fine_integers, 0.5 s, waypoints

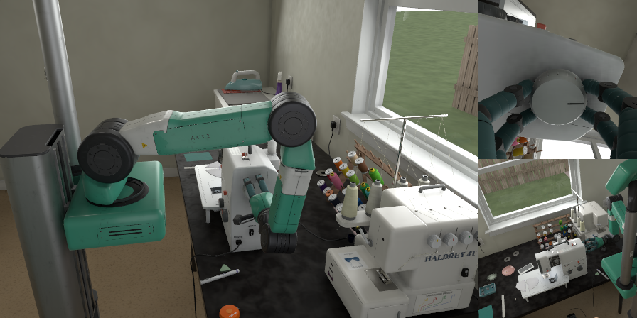R 427 182 235, 0 100 0, -25 0 97, 52, tips 19 -33 146, 18 35 146, -18 33 146, -18 -32 146. Camera 179 -853 795, 17 90 -40, 98 -19 0
42692,18206,23459,-2665,20862,20845,5186,1912,-3288,14589,1842,3498,14606,-1842,3347,14608,-1842,-3178,14572

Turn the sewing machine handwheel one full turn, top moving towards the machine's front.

42580,18176,23457,-10554,14340,14254,3718,1829,367,13057,1842,-1675,12051,-1842,-1720,12093,-1842,1513,12276
